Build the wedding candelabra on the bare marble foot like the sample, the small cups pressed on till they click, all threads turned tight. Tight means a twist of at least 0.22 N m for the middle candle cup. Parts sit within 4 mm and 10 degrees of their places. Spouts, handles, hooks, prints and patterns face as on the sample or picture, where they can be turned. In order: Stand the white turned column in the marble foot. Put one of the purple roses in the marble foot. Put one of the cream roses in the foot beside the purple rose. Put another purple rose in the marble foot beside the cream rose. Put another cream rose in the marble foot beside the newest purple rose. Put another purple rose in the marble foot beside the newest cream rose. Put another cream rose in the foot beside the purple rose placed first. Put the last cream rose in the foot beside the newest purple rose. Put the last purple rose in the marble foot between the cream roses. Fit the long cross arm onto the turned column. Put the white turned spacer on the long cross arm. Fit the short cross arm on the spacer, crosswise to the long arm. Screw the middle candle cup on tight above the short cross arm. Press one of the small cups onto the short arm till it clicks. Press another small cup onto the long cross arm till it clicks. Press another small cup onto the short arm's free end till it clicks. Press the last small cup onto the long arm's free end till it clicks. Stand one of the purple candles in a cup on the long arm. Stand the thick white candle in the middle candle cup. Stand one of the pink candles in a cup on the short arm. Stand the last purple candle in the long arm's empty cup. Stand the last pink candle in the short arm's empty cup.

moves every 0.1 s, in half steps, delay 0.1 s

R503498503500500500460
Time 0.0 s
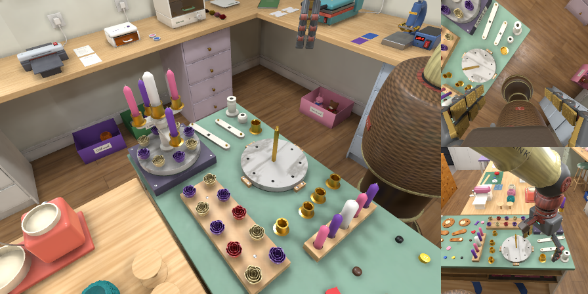C544 R555576443501600500527500596132e640449424

R496498504500500500460
R484502509500500500460
R461516519
R441534527499500501460
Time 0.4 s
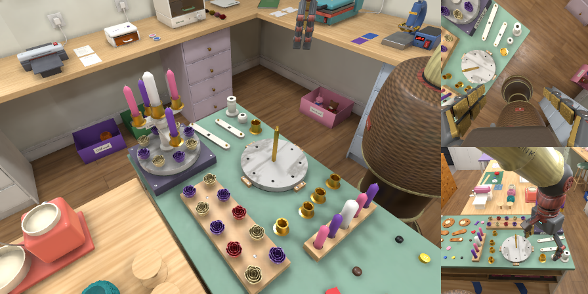C544 R552577444501600500527500596126e638449425

R428552532499500501460
R427564534501500501460
R431570532501500501460
R435572530500500503464
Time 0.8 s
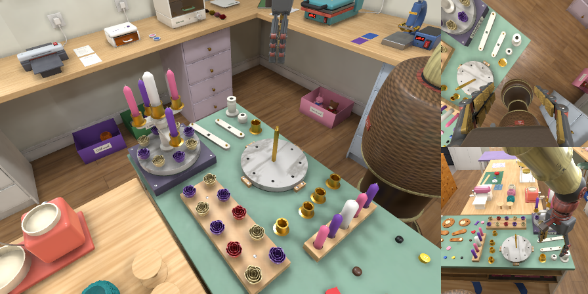C544 R536589451502600500527500596090e619455430

R435574530
R434576532
R431576532
R432576531
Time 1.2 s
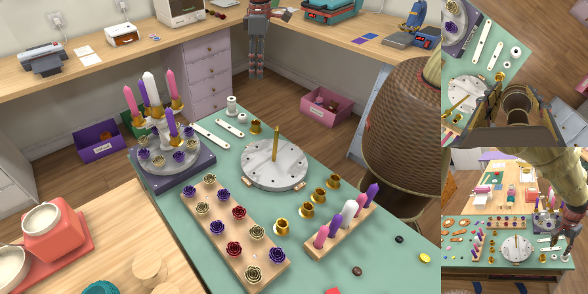C544 R521606457501600499528500596059e600467436

R432574531
R435572530
R443564527
R453554522
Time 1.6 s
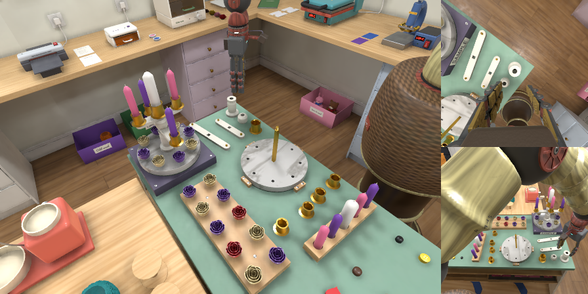C544 R506623464502600499528500596059e583482442

R468538514502500504500
R484524509
R495510503
R501502501
